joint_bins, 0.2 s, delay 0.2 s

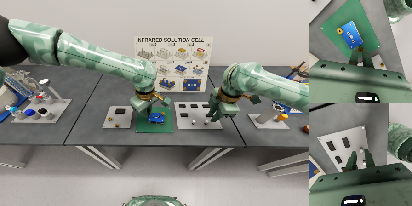R joints 85 56 -74 118 120 -117 9, 460 -252 68, 1 0 -100, -100 0 -1, 24. L joints 122 14 -118 102 125 -75 146, 473 35 67, 1 -1 -100, -70 71 -1, 14. Torso joints 230. Base. Head 1 49. Camera 192 0 461, 66 1 -75, 1 -100 0

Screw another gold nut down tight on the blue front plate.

128 128 128 128 128 128 128 57 127 127 127 128 126 130 132 21 128 128 128 128 128 128
